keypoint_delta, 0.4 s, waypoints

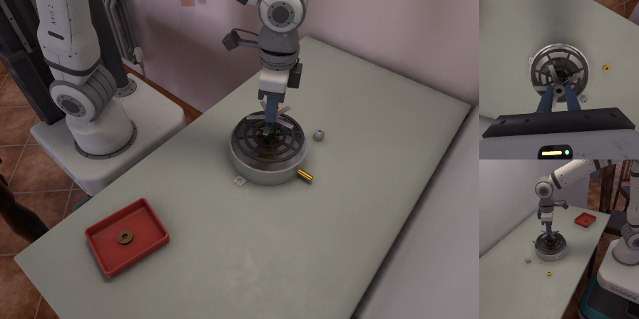R 71 458 488, 0 100 -1, 22 1 98, 24. Camera 604, 1 79 62, 100 -1 0

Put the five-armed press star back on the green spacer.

R501507501501500508497500491
